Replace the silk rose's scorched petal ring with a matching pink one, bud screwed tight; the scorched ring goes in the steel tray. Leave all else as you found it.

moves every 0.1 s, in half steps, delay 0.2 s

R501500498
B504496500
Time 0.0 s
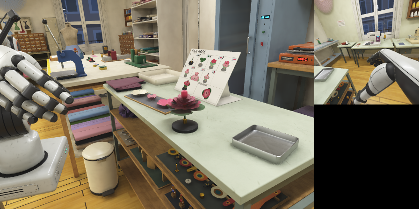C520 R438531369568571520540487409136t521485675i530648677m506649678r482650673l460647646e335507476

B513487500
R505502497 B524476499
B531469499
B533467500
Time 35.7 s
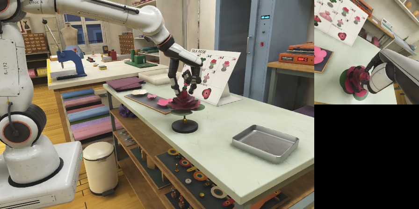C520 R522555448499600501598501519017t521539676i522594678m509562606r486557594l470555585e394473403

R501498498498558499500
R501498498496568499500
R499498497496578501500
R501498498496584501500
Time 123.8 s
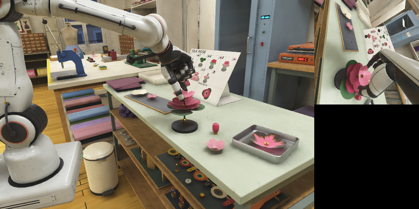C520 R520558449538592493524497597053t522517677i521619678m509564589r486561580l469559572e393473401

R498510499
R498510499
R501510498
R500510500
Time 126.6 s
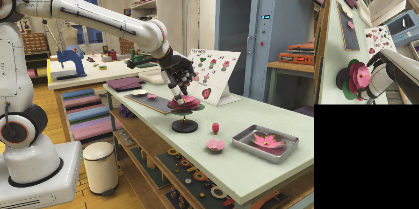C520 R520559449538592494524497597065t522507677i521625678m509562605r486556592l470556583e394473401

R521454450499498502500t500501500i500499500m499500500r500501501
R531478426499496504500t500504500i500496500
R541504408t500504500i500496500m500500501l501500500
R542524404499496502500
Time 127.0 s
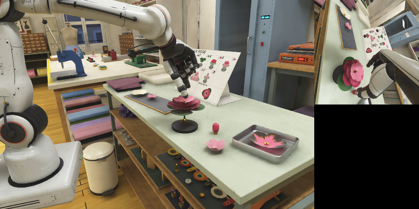C520 R524551439538592494522497597062t522509677i522623678m508562605r486557594l469555584e396474401

R541536406499496504500t500503500i500496500
R538546409499496504500t500504500i500496500
R536554417497496503500i500496500
R532564422t500504500i500496500
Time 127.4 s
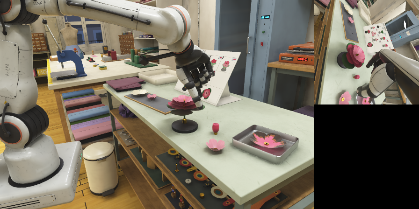C520 R532557421536593495519498598055t522513677i522618678m509562606r486557594l470556584e405475399

R528568433497498501500t500499500i500500499
R519566449497498501500t500504500i500496500m500500499r500500499
R512556468t500501500i500499500m500500499r499500500
R505542485498500499500t500503500i500497500
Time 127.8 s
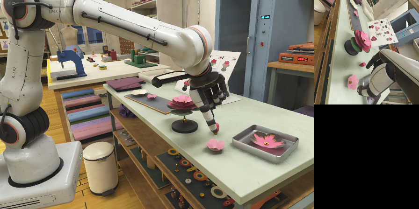C520 R539573404534594495516499599050t522517677i522614678m509562606r486557594l470556584e420480393

R500526494i500501500m500500501
R496514499t499501500
R498504499r501500500
hold
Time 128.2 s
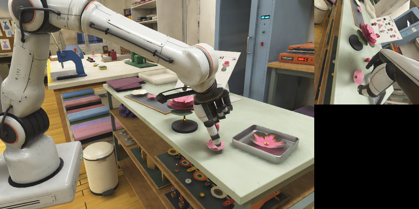C520 R540580402534594495516500599047t522519677i522613678m509562606r485557594l470555584e423482392

hold
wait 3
R496514501
R496528501
R496532501
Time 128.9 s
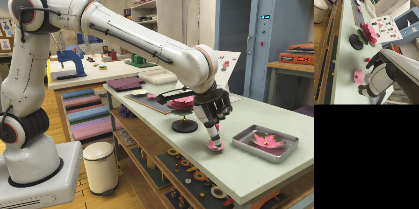C520 R541580402534594494516500599047t521519677i522613678m509562606r486557594l470555584e424482392

R497524501t501503500i500497500
R498516499t501505500i500495500
R498508499t500505500i500495500
R498502499t500505500i500495500
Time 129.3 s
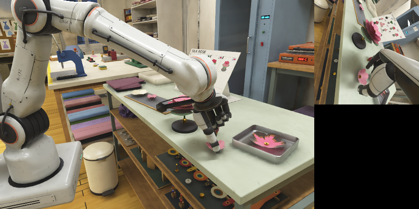C520 R540587402534594495516500599045t521521677i522612678m509562606r486557594l470555584e426483391

Rt500505500i500495500
Rt500500499i500499500
Rt500505499i500495499m500500498r499500499l500500499
Rt501510498i501490498m500499495r500500496l500500496
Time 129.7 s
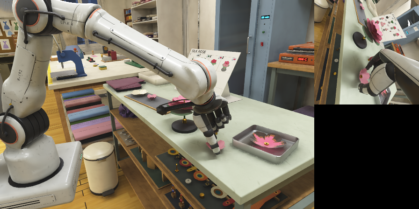C520 R540588402534594495516500599039t522525677i522607678m509562606r486557594l470555584e426483391

Rt501514498i501487498l501500496
Rm500500495r500500496l501501496
R498494499t500515498i501487498m500500495r500500496l501501496
R498488499r500500496
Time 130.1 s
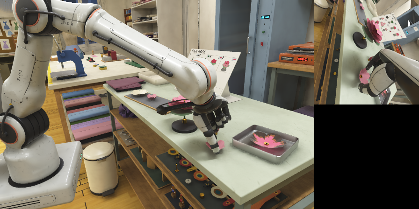C520 R540588402534594495516500599036t522526676i521606678m509561600r486557589l470556580e426483391

R498478499500498500500m500500496r500501496l500501497
R497470501500496500500t501514498m500500496r499501496l500501497
R494454506500492500500
R491436514500488500500m500500496r499501496l500501497
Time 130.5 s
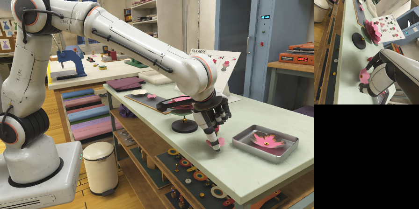C520 R540584402534594495515500599036t521526676i521606678m509561595r486557585l470557576e425483391

R486416529500482500500
R479408544499478502500m500501497r500502498l500501498
R472412558499474502500
R468418572501472503500m500502499r500502499
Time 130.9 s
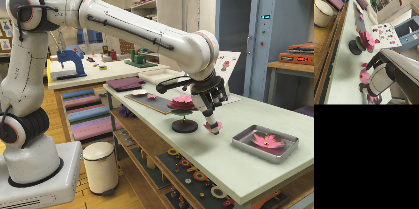C520 R537567408535594499502500600036t521526676i521606678m509562591r486559580l469559573e420480393

R464428579501472503500
R462440582501472503500
R460452590501474503500
R459462594501474503500
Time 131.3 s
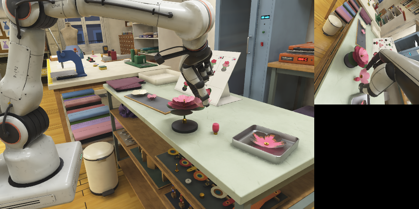C520 R531553423534594505484500599037t521526676i521606678m509564589r486560580l469559572e417479396

R458478589501478503500
R464494577503482503500
R474506553504488501500
R485514527502494501500
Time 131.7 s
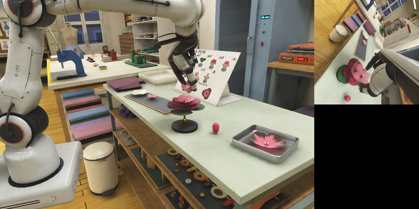C520 R521547445532594511466500594037t521526676i521606678m509564590r486560580l469559572e414478402

R492514512502496501500
R497508503
R498504499
hold
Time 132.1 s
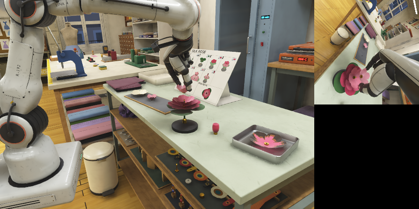C520 R520549449531594513463500593037t521526676i521606678m509564590r486560580l469559572e414478402

hold
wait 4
R499500497
R499504497
R499508497502502501500
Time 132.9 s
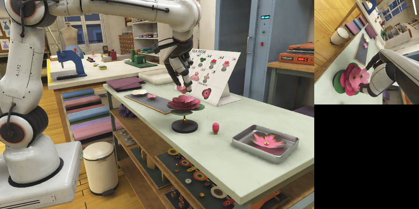C520 R520550449531594513463499593037t521526676i521606678m509564590r486560580l469559572e414478402

R499510497
R499508497
R499508497
R498508499
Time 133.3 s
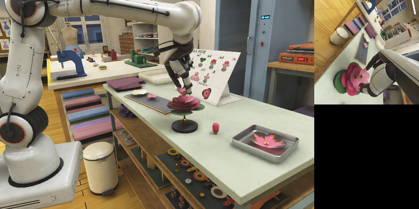C520 R520552448531594514463499593037t521526676i521606678m509564590r486560580l469559572e415478402

R498508499
R498510499
R499510497
R499508497
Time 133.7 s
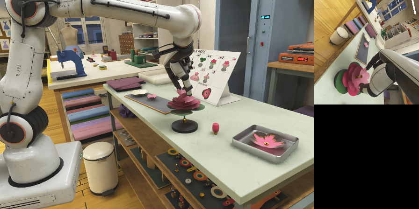C520 R520555449531594514463499593037t521526676i521606678m509564590r486560580l469559572e415478402

R498508499
R498508499
R498508499
R496508499
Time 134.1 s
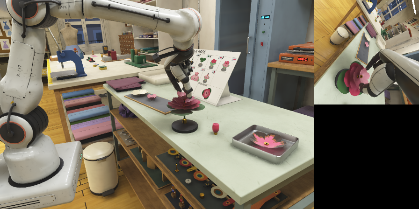C520 R520557448531594514463499593037t521526676i521606678m509564590r486560580l469559572e416478402

R496508499
R498506499
R499506497
R499504497
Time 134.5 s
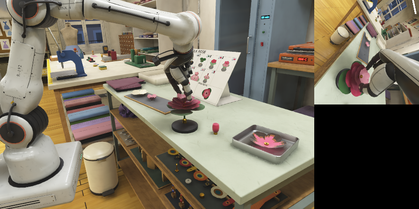C520 R520559449531594514463499593037t521526676i521606678m509564590r486560580l469559572e416478402

R498498499
R498498499
hold
hold
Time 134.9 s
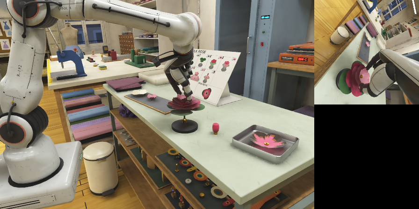C520 R520559449531594514463499593037t521526676i521606678m509564590r486560580l469559572e416478402

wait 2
Rt501512499i501488499r500501499
Rt501505500i501495500
Rt500499500i500501500r500499500
Rr500499500
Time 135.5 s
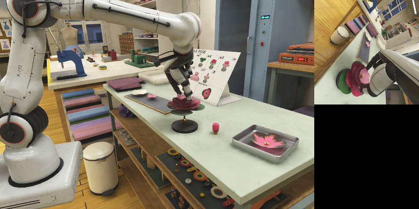C520 R520559448531594514463499593038t521526677i521606678m509564590r486561579l469559572e416478402

Rt500498500i500502500
Rt500498500i500502500
Rt500495500i500504500m500500501r500500501l500500501
Ri500504500m500499507r500499502l500499502
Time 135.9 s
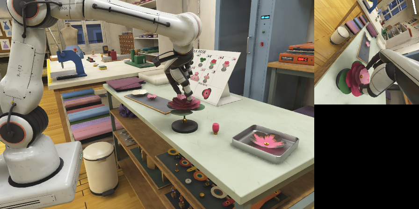C520 R520559448531594514463499593041t521523676i521609678m509564590r486560580l469559572e416478402

Ri500503500m500499508r500498509l501497507
Ri500502500m500500509r500498507l501498505
Rm500500508l501498507
Rm500499507r500500503l501499505
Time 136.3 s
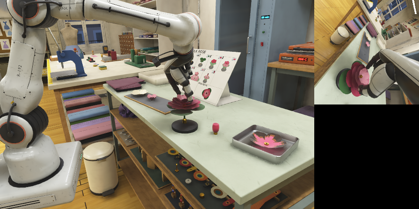C520 R520559448531594514463499593047t521519676i521613678m509563598r486558587l469556578e416478402

Rl501500505
R499486497r500500503l501500503
R499470497500502500500t500502500i500498500m500500501r500500504l500500502
R506452496499506502500t501504500i501497500
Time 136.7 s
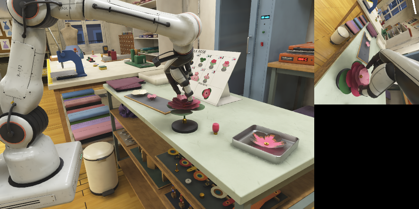C520 R520558448531594514463499593047t521519676i521613678m509562605r486558591l470555584e416478402

R516442490498512508500t500502500i500499500
R537458478496520511500t500505500i500495500
R557486468496524513500t500503500i500496500m500500499l500500499
R564516464495526515500t500501500i500499500m500501500l501500500
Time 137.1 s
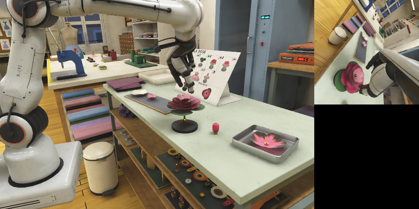C520 R524548446527596509472499596042t521522676i521610678m509562606r486557594l470555585e418479402

R562534464497528516500t500504500i500496500m500500501
R557546466498530514500t500505500i500495500m500500501
R552552469498530514500
R550560470499528515500t500505500i500495500
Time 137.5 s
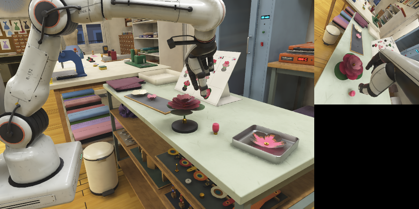C520 R537555438515599502493499600035t521527676i521605678m509562606r486558594l470555585e432486401

R547566471499528515500t501500500i500499500
R539566477501526511500t500504499i500495499m500500498r499500499l500500499
R526560483499520508500t500502500i500498500m500500499r499500500l499500500
R514544490501512504500t500504500i500496500m500500499r500500499l500500499
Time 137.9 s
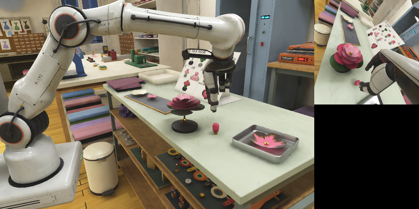C520 R547569432503600500514500599030t522531676i522601678m509562605r486557594l470555585e443494399

R506530496500508500500t501508499i501492499m500500496r500500496l501501497
R501518498501506498500t500499500i499500500m500500501r500500501l501500500
R500508500t499498501
R499504497t499496501
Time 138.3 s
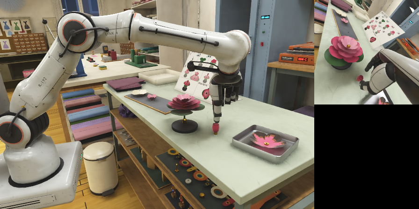C520 R549576431500600500522500598021t522537676i522595677m509562602r486557591l470556582e445496399

R498500499500500500500i500501500
hold
hold
hold
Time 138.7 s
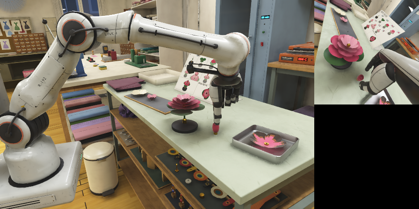C520 R549577431500600500522500598026t521533677i522600678m509562605r486557594l470555584e445496399

R497516501t500503500i500497500
R496530501t500504500i500498500r500500499
R496536501t500502500i500499500r500499500
R498528499t500502500i500498500r500500499
R498520499t500505499i500494499m500500498r500500498l500501498
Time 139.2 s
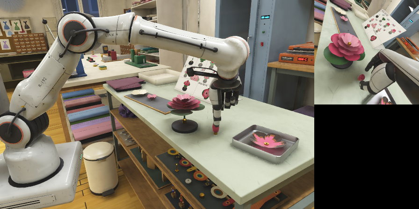C520 R549581431500600500522500598023t521536677i522598678m509562605r486557594l470555584e446497399

R498508499t500504500i500496500m499500500r500501500l500500501
R498502499t500504500i500497500m500500501r500500501l500500501
Rt500503500i500497500
Rt500504500
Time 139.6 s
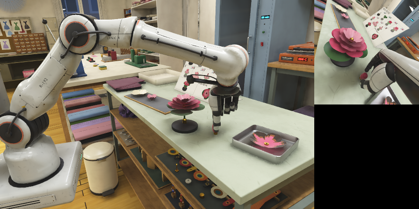C520 R549585431500600500522500598017t522540676i522595678m509561604r486557593l470555584e446497399

Ri500496500
Rt500503500
Rt500503500i500497500
Rt500504500i500496500
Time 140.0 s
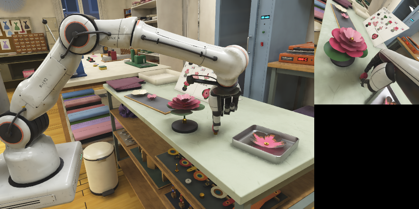C520 R549585431500600500522500598011t522544676i522591678m509561605r486557594l469555585e446497399

Rt500499500
Rt500502499i500498499m500500499r500500499l501500499
R498496499t500506498i500495498m500500496r500500497l501501497
R498490499500498500500t501511497i501493498m500499495r500500496l501501496
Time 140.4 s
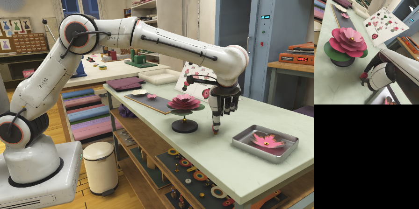C520 R549585431500600500522500598009t522544677i522589678m509561605r486557594l469555585e446497399

R498482499500496500500m500500495r500500496l501501496
R496474499500494500500m500500495r500500496l501501496
R496462501500490500500i501492498m500500495r500500496l501501497
R492450504500484500500m500500496r500501496l500501497
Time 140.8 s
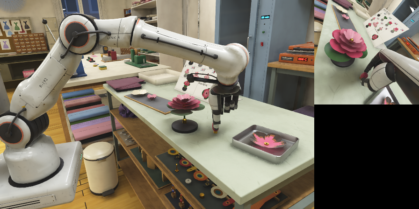C520 R549583431500600500520500598007t522547676i522589678m509561600r486557589l470557580e446497399

R487436508500476500500m500500496r500501496l500500497
R479428512500470500500m500500496r500501496l500501497
R474426517499466502500m500500496r499501496l500501497
R468430519499464502500m500501497l500501497
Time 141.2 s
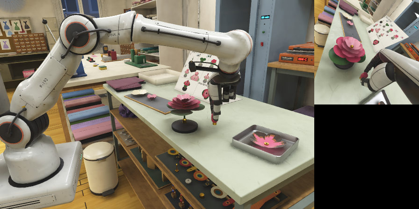C520 R547571432501600500506500600007t522547676i522588678m510562594r486558584l470558576e447498399

R465438522499464502500m500501497r499502498l500501498
R461442523501464504500
R458446526501464504500m500502499r500502499
R453450529499464504500
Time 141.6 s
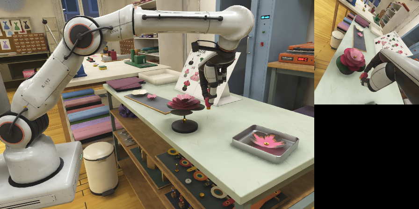C520 R540557436502600500479500598008t522547676i522588678m510563590r486559580l469559573e448499402

R445454534499464504500
R441460538499466504500
R442476536499470504500
R448494531499476504500
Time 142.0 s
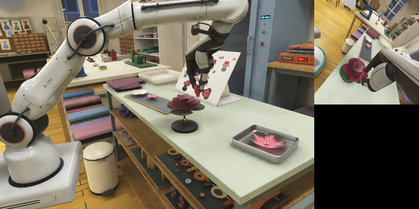C520 R530547443502600500454500589008t522547676i522589678m510564589r486561580l469559572e447498406

R462510521501484504500
R480518508499490502500
R493516502499494502500
R496508501
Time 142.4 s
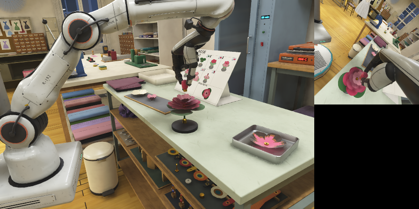C520 R521546448501600500440501580008t522547676i522589678m510564589r486561580l469559572e443495409

hold
hold
R498498499
hold
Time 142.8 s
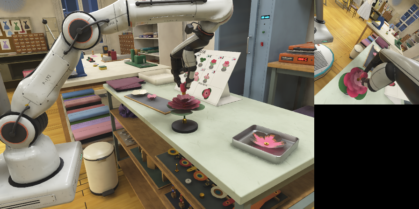C520 R520548449500600500439500579008t522547676i522589678m510564589r486561580l469559572e443495409

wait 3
R498500499502500501500
R501506498501500503500
R503508497503500503500
R503508499503498503500
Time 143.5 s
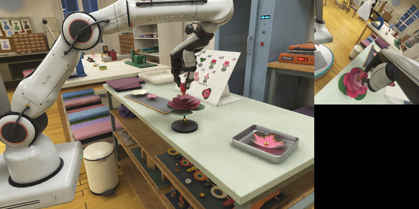C520 R521549449499600500439499579008t522547676i522589678m510564589r486561580l469559572e444496409

R501508498503498503500
R501510498503500503500
R501510498
R499508497
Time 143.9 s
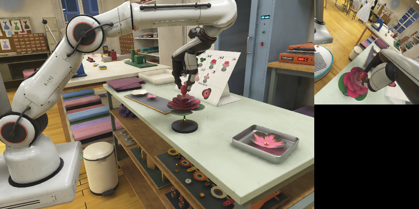C520 R521551449497600503439496579008t522547676i522589678m510564589r486561580l469559572e446498409

R496508499
R496508499
R498508499
R499506497
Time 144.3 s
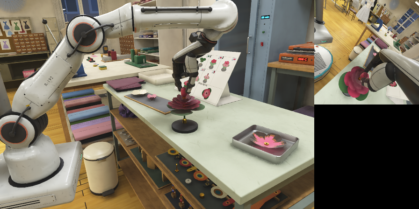C520 R521554449496600503439495579008t522547676i522589678m510564589r486561580l469559572e446497409

R499506497
R498506499
hold
R498498499
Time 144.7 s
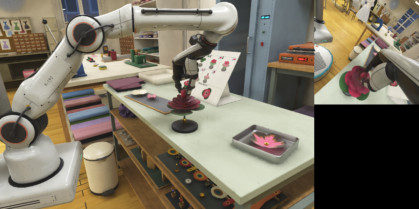C520 R521555449496600503439495579008t522547676i522588678m510564589r486561580l469559572e446497409

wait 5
R498498499500502500500
R498498499499506502500
R498498499499520502500
R498498499498538499500
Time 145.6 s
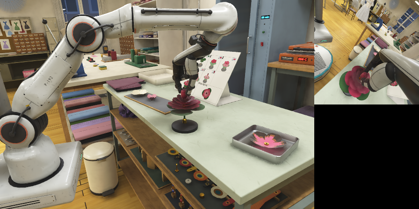C520 R521555449496600503440496580009t522547676i522588678m510564589r486561580l469559572e446497409

R498498499498558499500
R498498499497574501500
R496500499498580499500
R496500499498584499500
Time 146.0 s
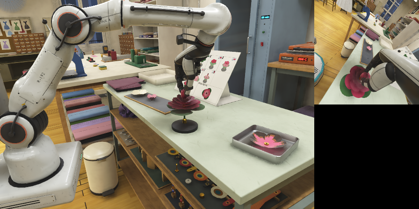C520 R521555449494600502478497597009t522546676i522588678m510564589r486561580l469559572e435488405

R496498499498584499500
R496500499497580497500
R496500499497576497500
R496500499497572497500
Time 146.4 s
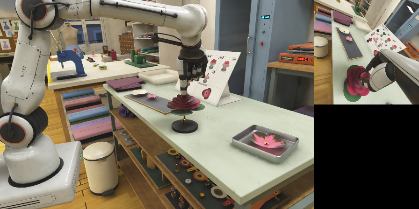C520 R521555449494600503539500592009t521546676i522588678m510564589r486561580l469559572e415478403

R496500499496564499500
R496500499494560498500
R498502499494556498500
R496502499496552499500
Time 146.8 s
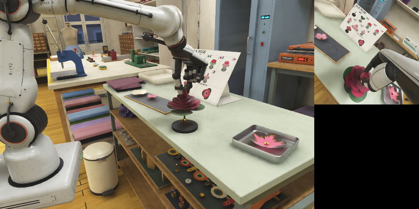C520 R521555449495600504579502562009t521546676i522588678m510564589r486561580l469559572e401474403

R496502499496548501500
R498502499496546501500
R498502499496548501500
R496502499493552502500
